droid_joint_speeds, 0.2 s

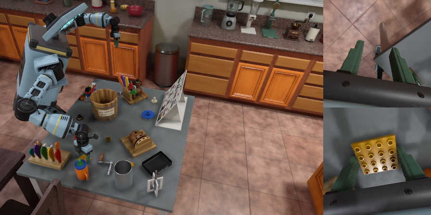R joints 122 127 -123 103 73 -69 -48, 106 -667 14, -10 -6 -99, 49 -87 0, 63. L joints 132 34 -102 74 104 -92 -143, 598 251 284, 0 0 -100, -1 -100 0, 44. Torso joints 425. Base. Camera 73 -1683 1202, 37 69 -63, 90 -42 7

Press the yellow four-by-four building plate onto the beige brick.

[0.00, 0.00, 0.00, 0.00, 0.00, 0.00, -0.01, 0.52, 0.00, 0.00, 0.00, 0.01, 0.00, 0.00, 0.01, 0.60, 0.000, 0.000, 0.000, 0.00]
